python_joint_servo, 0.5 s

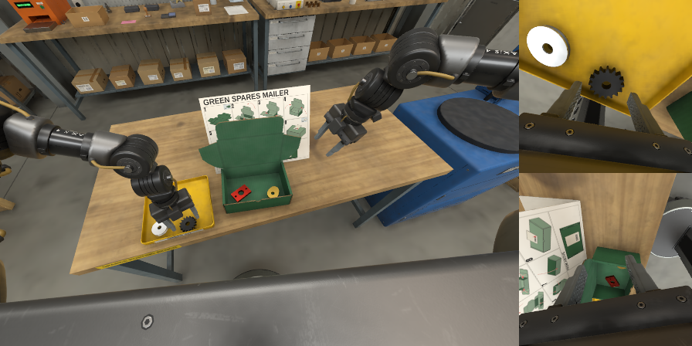R joints 103 48 -102 112 -66 8 42, 517 -254 211, 12 29 -95, -90 -37 -22, 60. L joints 93 34 -125 124 -57 -6 21, 364 227 44, -15 -8 -98, 45 -89 0, 71. Torso joints 797. Base. Head -5 55. Camera 122 -6 642, 57 -5 -82, -9 -100 0
right.servo_j([1.806, 0.842, -1.786, 1.959, -1.157, 0.144, 0.740])
right.gripper.move(0.060)
left.servo_j([1.626, 0.594, -2.178, 2.163, -0.987, -0.108, 0.369])
left.gripper.move(0.071)
torso.move(0.797)
base.move(0.000, 0.000, 0.000)
head.move(-0.089, 0.961)

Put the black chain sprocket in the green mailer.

right.servo_j([1.806, 0.844, -1.786, 1.959, -1.157, 0.144, 0.739])
left.servo_j([1.562, 0.575, -2.191, 2.109, -0.969, -0.145, 0.289])
left.gripper.move(0.070)
head.move(-0.088, 0.960)
